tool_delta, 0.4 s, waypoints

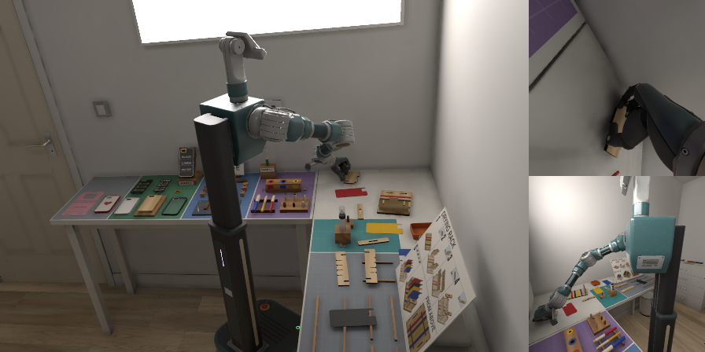R 285 1110 2038, 53 82 -21, 37 0 93, 19, tips 17 23 107, 17 69 109, 7 44 63, -10 42 57, -22 42 51. Base. Camera 1115, -5 46 89, 99 11 0

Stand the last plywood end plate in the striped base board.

R426485467501518530485t500511496i502488495m500501499r500501499l500500500 B500500500
